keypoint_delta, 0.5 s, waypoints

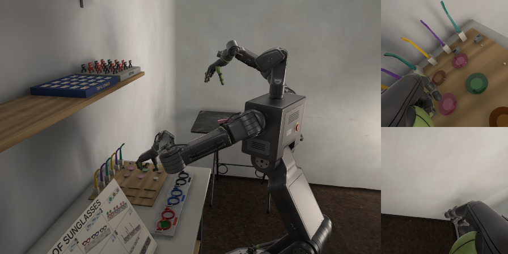R 142 330 1679, 0 100 0, -77 0 64, 96, tips 15 -12 123, 21 106 124, 4 106 125, -13 107 122, -28 104 102. L -210 729 1332, 0 100 -1, 98 0 -18, 34, tips 15 -13 110, 15 -81 111, 7 -43 74, -10 -40 66, -22 -39 60. Base. Camera 782, 0 34 94, 100 -1 0

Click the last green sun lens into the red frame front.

R500500501 L479501573502500500493500502t500500500i500500501m500500500r500500500l500500500 B500500500
